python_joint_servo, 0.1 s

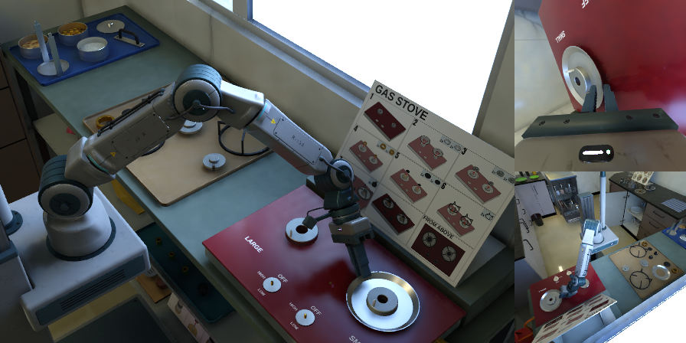R joints 28 49 -14 83 -47 40 10, 505 -508 86, -14 -66 -74, 14 72 -68, 13. Torso joints 455. Base. Camera -188 -1023 1114, 46 60 -66, 79 -61 0
arm.servo_j([0.497, 0.852, -0.237, 1.446, -0.823, 0.700, 0.171])
arm.gripper.move(0.013)
torso.move(0.455)
base.move(0.000, 0.000, 0.000)

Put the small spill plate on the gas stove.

arm.servo_j([0.499, 0.853, -0.231, 1.443, -0.817, 0.706, 0.163])
arm.gripper.move(0.010)
